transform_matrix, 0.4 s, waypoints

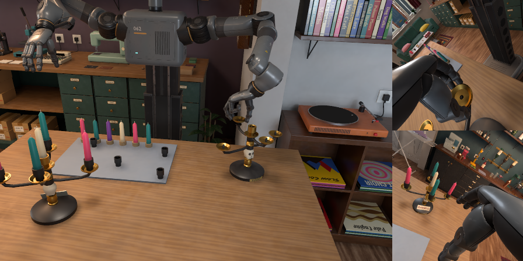R 522 -299 1254, 15 13 -98, 99 -8 14, 96, tips 17 -13 122, 29 106 123, 6 107 125, -18 107 121. L 430 414 1068, -3 -1 -100, 36 93 -2, 46, tips 16 -10 124, 26 -72 125, 6 -74 125, -13 -41 58. Camera 1568 350 1557, -89 -8 -44, -11 99 3
right matrix: 0.056 0.987 0.151 0.522 0.989 -0.076 0.130 -0.299 0.140 0.142 -0.980 1.254; gripper: 0.096; thumb: 0.017 -0.013 0.122; index: 0.029 0.106 0.123; middle: 0.006 0.107 0.125; ring: -0.018 0.107 0.121
left matrix: -0.934 0.356 -0.027 0.430 0.356 0.934 -0.014 0.414 0.020 -0.022 -1.000 1.068; gripper: 0.046; thumb: 0.016 -0.010 0.124; index: 0.026 -0.072 0.125; middle: 0.006 -0.074 0.125; ring: -0.013 -0.041 0.058

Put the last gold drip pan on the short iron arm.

right matrix: 0.057 0.987 0.151 0.522 0.989 -0.077 0.130 -0.299 0.140 0.142 -0.980 1.254
left matrix: -0.934 0.356 -0.026 0.430 0.356 0.934 -0.013 0.415 0.020 -0.022 -1.000 1.059; gripper: 0.031; thumb: 0.017 -0.018 0.123; index: 0.026 -0.068 0.124; middle: 0.006 -0.070 0.124
